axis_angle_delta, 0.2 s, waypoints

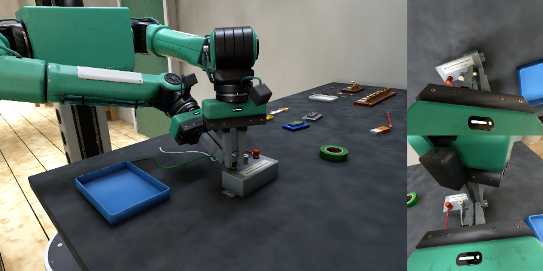R 742 54 59, 85 6 -52, 7 -100 -1, 3. L 774 53 61, 3 -1 -100, -45 -89 0, 13. Camera 1137 -294 301, -75 57 -35, 62 79 -4

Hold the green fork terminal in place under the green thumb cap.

right position: 0.0 0.0 0.0; rotation: 0.20 -0.78 -0.59 0.9; gripper: 0.0
left position: 0.0 -0.1 0.0; rotation: 0.06 0.05 1.00 1.6; gripper: 0.7
